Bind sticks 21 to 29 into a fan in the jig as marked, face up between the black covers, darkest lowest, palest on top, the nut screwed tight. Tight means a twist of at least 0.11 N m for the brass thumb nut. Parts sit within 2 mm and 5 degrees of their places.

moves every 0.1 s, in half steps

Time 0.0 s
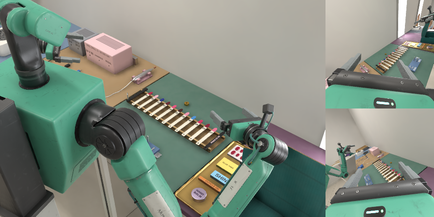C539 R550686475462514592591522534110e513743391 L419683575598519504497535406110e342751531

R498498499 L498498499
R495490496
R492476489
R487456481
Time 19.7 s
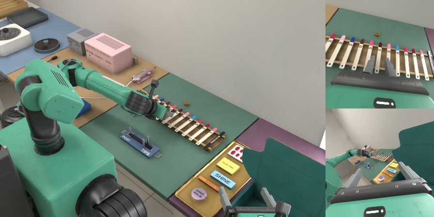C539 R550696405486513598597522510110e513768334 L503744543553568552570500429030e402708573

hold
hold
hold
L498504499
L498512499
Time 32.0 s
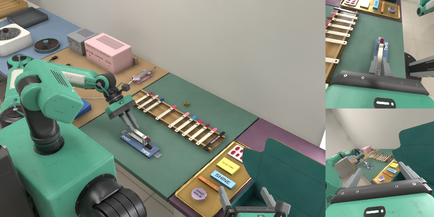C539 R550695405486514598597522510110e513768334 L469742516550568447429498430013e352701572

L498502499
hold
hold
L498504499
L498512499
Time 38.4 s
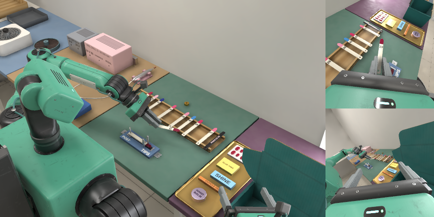C539 R550696405486513598597522510110e513768334 L490736515568566467457499410013e373696576

L394502503500554500500
L399508503500550500500
L421512502499540502500
L449516500499526502500
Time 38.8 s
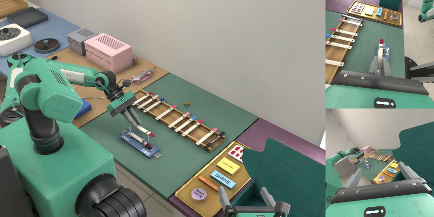C539 R550695405486514598597522510110e513768334 L471738516554566447431499428013e354699572

L474516499499512502500
L489512499
hold
hold
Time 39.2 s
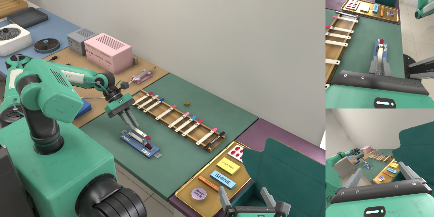C539 R550695405486514598597522510110e513768334 L469740516552566446429498430013e351700572

hold
L500502500
L500504500
L498510499
L498512499
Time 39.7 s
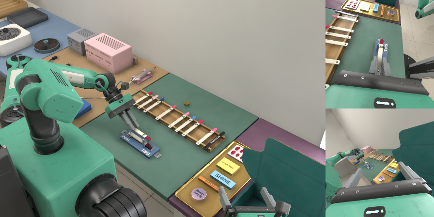C539 R550695405486514598597522510110e513768334 L469741516552566446429498430013e351701572

L498508499
hold
hold
hold
L498506499
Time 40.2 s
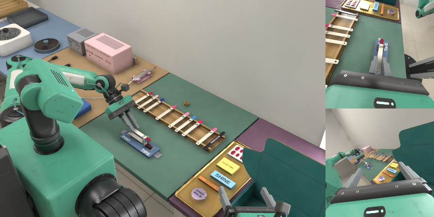C539 R550695405486514598597522510110e513768334 L469742516552566445429498430013e351701572

L498512499
L500518500
L500522500
L498524499
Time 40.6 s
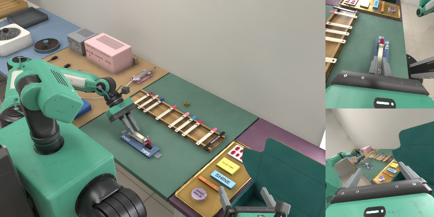C539 R550695405486514598597522510110e513768334 L470746516552566445429498430013e352703572

L498520499
L498512499
L498504499500500500517
hold
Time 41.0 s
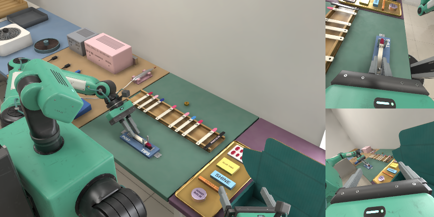C539 R550695405486514598597522510110e513768334 L469749516552566445429498430024e352704572

L500500500
hold
hold
hold
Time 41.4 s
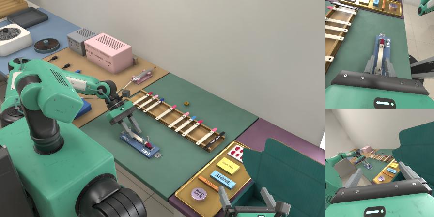C539 R550695405486514598597522510110e513768334 L470750516552566445429498430030e352704572

L498490499
L498480499
L497464501
L498450504501494498500e494478499
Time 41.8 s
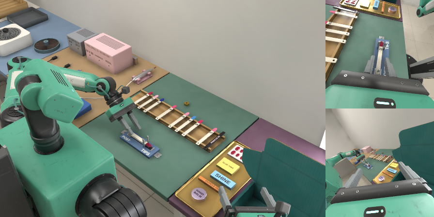C539 R550695405486514598597522510110e513768334 L470744516552566446429498430030e352703572

L499450511501482498500e484470497
L501458521500468500500
L505470536500452500500
L506484547500442500500
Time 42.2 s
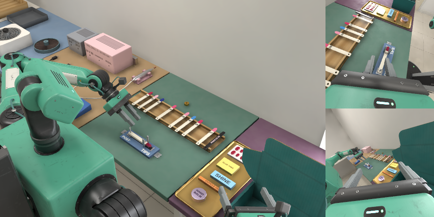C539 R550695405486514598597522510110e513768334 L471736523565566463452499412030e347697570

L504492557500440500500
L504496566500438500500
L503500572501438503500
L502500579499438502500
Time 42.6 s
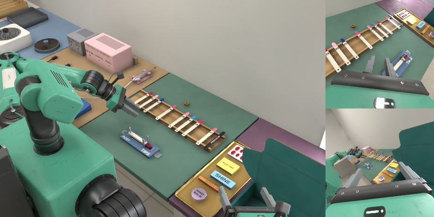C539 R550695405486514598597522510110e513768334 L472736537574567496495499400030e343696569

L501498587500438500500
L498498592500438500500e518500504
L498506597499438502500
L498512598501440503500
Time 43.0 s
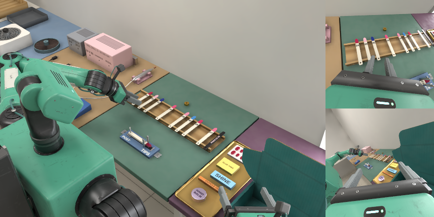C539 R550695405486514598597522510110e513768334 L472737558567568529540499408030e345697570

L496522598501444503500
L496530593500450500500
L495528571500462500500
L497518543500476500500
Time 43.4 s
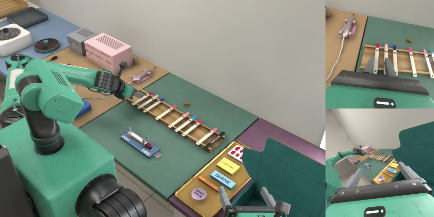C539 R550695405486514598597522510110e513768334 L472743575554568549567500426030e351700572

L498508519500488500500
hold
L498498499
hold
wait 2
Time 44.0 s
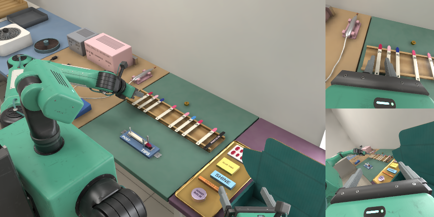C539 R550695405486514598597522510110e513768334 L472743577553568551570500428030e352701572

L496506498
L496514498e504496500
L495524497e503502499
L495528496500500500500
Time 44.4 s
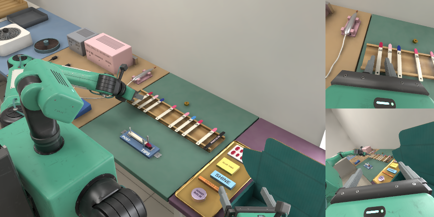C539 R550695405486513598597522510110e513768334 L471747576552568551570500428030e352701572

L495528496
L495518496499500502479
L497508496
L498504499
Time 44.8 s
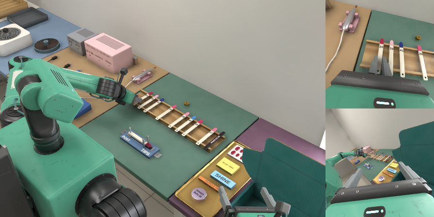C539 R550695405486514598597522510110e513768334 L471751576552569551570500428013e353702572

L498502499
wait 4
L498494499500500500500
L500484496500504500500
L502462487500516500500
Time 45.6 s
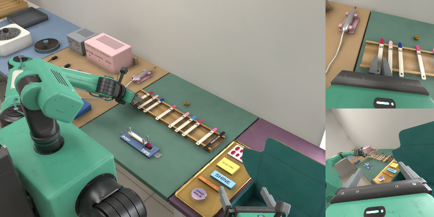C539 R550696405486514598597522510110e513768334 L471749575553569549568500426013e352702572

L500446476500530500500
L502442463501544498500
L502448454501556498500
L502464445500562500500e461478488
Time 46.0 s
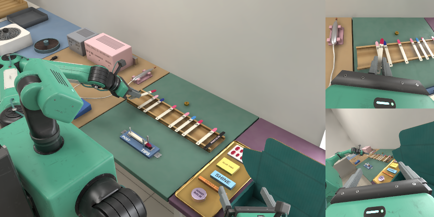C539 R550695405486514598597522510110e513768334 L471737567567569528538500408013e344698569

L503480437498562499500e471484491
L500492429498562499500e481492493
L499498422500562500500
L496500414500562500500
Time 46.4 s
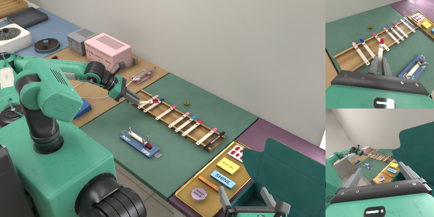C539 R550695405486514598597522510110e512767335 L472736551572569495493500400013e340695568

L495500409500562500500
L495498403500562500500
L493500397500562500500
L492504396498560499500e543504516
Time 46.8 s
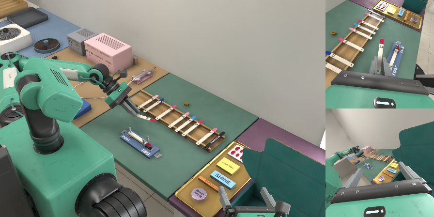C539 R550695405486514598597522510110e512767335 L471736530563568463449499414013e344696569

L491506403498554499500
L492510428499538502500
L493514455499524502500
L495512478500512500500
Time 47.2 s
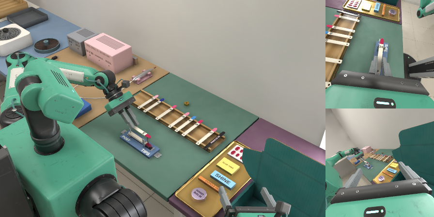C539 R550695405486514598597522510110e513768334 L469739516551568447429498430013e352698572

L499508493
L498504499
hold
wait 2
L498500499
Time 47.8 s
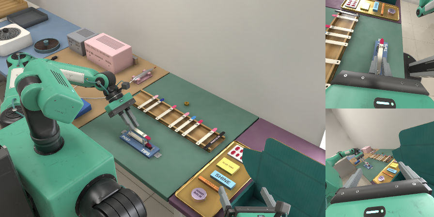C539 R550695405486514598597522510110e513768334 L470740516550568447429498430013e353698572

L498504499
L498510499
L500512500
hold
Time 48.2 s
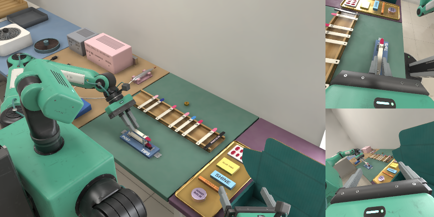C539 R550695405486514598597522510110e513768334 L470742516551568447429498430013e353699572

L498500499
hold
hold
L498504499
L498512499
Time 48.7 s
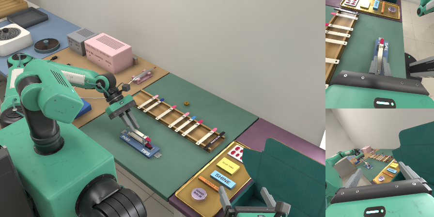C539 R550695405486514598597522510110e513768334 L470742516551568447429498430013e353699572

L498518499
L498520499
L498520499
L498518499
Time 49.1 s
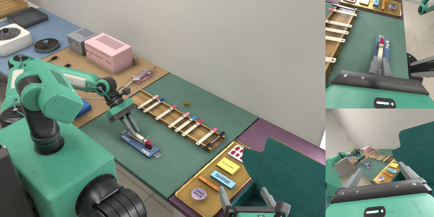C539 R550695405486514598597522510110e513768334 L470747516551568447429498430013e353701572

L498512499
L498504499500500500517
hold
hold
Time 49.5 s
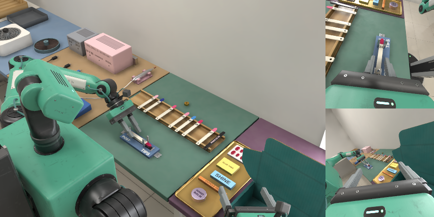C539 R550695405486514598597522510110e513768334 L470748516550568447429498430030e353702572

hold
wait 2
L498490499
L498480499
L500466500500496500500
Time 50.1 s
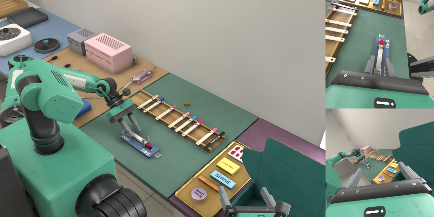C539 R550695405486514598597522510110e513768334 L470747516550568447429498430030e353701572

L504454500500492500500
L513452502501478498500
L522462504501462498500e501470503
L532476507500450500500
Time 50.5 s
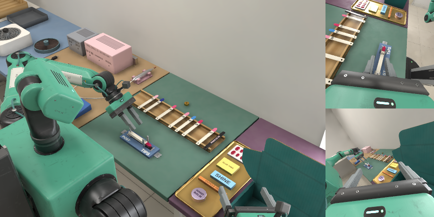C539 R550695405486514598597522510110e513768334 L473738517559568457442499419030e353696572

L540488508498444499500
L549494508499440497500
L556496509499438497500
L561498511499438497500
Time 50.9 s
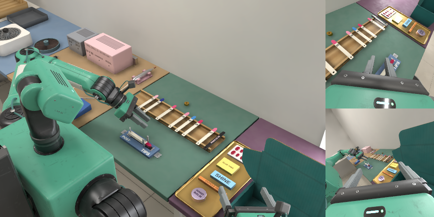C539 R550695405486514598597522510110e513768334 L483736518572568486481499402030e364695575

L567498512499438497500
L573496510501438498500e639514502
L577498510501438498500e652508488
L582506510501438498500
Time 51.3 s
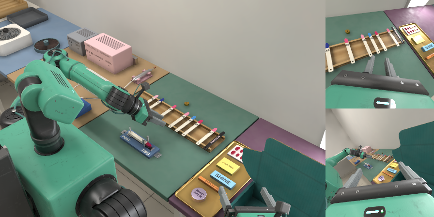C539 R550696405486514598597522510110e513768334 L499736521572567519526500403030e393698575

L584514509501440498500
L581524507500446500500
L574530507500452500500
L556528504502464501500
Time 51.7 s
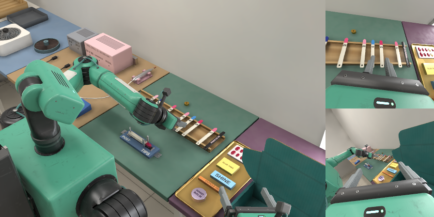C539 R550696405486514598597522510110e513768334 L518741522559566546562500422030e422703566

L534520503502478501500
L512508503500488500500
hold
L497500501
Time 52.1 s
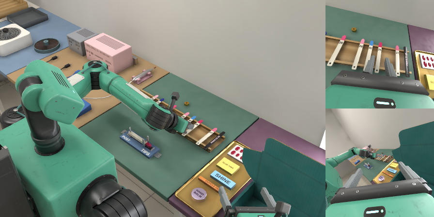C539 R550695405486514598597522510110e513768334 L522743523553566553570500429030e430705562

hold
hold
hold
L497504501
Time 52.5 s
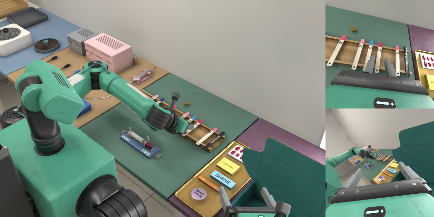C539 R550696405486513598597522510110e513768334 L523744523553566553570500429030e430705562

L499512502
L500522504e497508501
L500528504e497508501
L498524504
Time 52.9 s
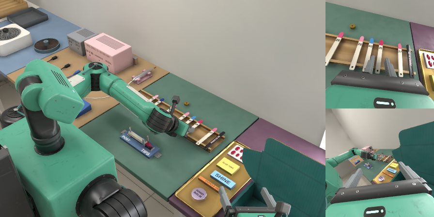C539 R550696405486514598597522510110e513768334 L523749523553566553570500429030e429706562

L499516502500502500479
L499508502
hold
hold
hold
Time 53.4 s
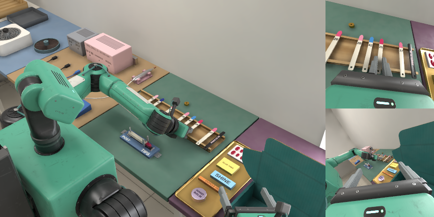C539 R550696405486513598597522510110e513768334 L523750524554566552570500428013e429707562

L496494498
L496484498500504500500
L492462498501516498500
L485446495501530498500
